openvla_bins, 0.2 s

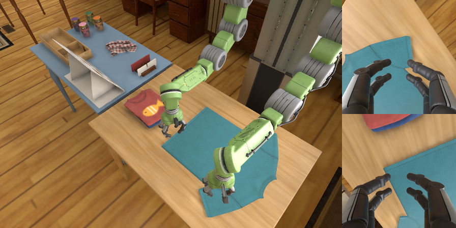R 8 77 1038, 4 63 78, 91 -34 23, 34, tips 18 -25 147, 18 25 146, -18 25 146, -18 -25 146. L 180 295 866, 4 62 78, -100 3 3, 34, tips 18 25 147, 18 -25 147, -18 -25 147, -18 25 147. Base. Camera 972, -4 -63 -78

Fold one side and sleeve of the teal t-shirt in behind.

124 139 134 128 115 113 69 128 128 128 128 128 128 128 128 128 128 128 128 125 139 131 126 121 118 69 128 128 128 128 128 128 128 128 128 128 128 128 128 128 128
